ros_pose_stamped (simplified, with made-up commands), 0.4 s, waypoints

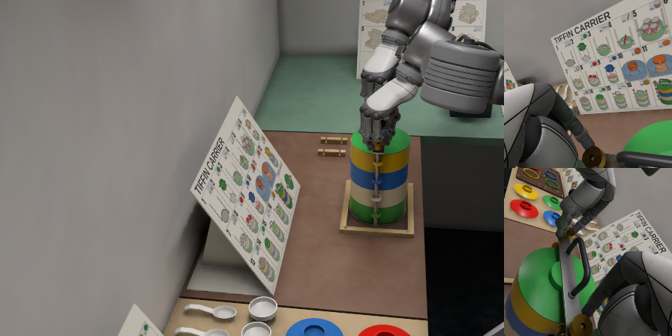R 558 -77 244, 1 0 -100, 55 83 1, 15, tips 15 28 134, 17 70 136, 7 47 80, -11 43 71. L 561 88 243, 0 0 -100, -80 -60 0, 11, tips 15 -30 134, 17 -68 135, 7 -47 80, -10 -43 71. Base. Camera 539 1319 950, 21 -82 -53, -98 -20 -7
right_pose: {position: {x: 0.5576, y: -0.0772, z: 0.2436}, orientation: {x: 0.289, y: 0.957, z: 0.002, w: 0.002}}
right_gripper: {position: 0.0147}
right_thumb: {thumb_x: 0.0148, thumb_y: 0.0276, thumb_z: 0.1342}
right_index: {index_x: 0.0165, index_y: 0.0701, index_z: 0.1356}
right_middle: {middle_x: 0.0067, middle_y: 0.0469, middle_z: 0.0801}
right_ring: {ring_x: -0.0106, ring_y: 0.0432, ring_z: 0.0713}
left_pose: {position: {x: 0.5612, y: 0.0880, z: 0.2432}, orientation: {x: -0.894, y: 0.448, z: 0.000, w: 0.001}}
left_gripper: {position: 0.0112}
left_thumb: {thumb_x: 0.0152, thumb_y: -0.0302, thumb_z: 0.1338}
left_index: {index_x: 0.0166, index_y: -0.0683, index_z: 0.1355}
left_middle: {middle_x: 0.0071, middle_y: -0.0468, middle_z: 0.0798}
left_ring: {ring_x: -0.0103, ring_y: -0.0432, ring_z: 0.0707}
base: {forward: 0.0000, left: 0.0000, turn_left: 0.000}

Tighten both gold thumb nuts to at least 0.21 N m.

right_pose: {position: {x: 0.5565, y: -0.0782, z: 0.2416}, orientation: {x: 0.485, y: 0.874, z: 0.000, w: 0.000}}
right_gripper: {position: 0.0005}
right_thumb: {thumb_x: 0.0176, thumb_y: 0.0544, thumb_z: 0.1260}
right_index: {index_x: 0.0206, index_y: 0.0457, index_z: 0.1265}
right_middle: {middle_x: 0.0067, middle_y: 0.0470, middle_z: 0.0752}
right_ring: {ring_x: -0.0106, ring_y: 0.0433, ring_z: 0.0666}
left_pose: {position: {x: 0.5613, y: 0.0873, z: 0.2422}, orientation: {x: -0.778, y: 0.628, z: 0.001, w: 0.001}}
left_gripper: {position: 0.0000}
left_thumb: {thumb_x: 0.0177, thumb_y: -0.0566, thumb_z: 0.1253}
left_index: {index_x: 0.0207, index_y: -0.0438, index_z: 0.1256}
left_middle: {middle_x: 0.0072, middle_y: -0.0469, middle_z: 0.0742}
left_ring: {ring_x: -0.0103, ring_y: -0.0432, ring_z: 0.0654}
base: {forward: 0.0000, left: 0.0001, turn_left: 0.000}
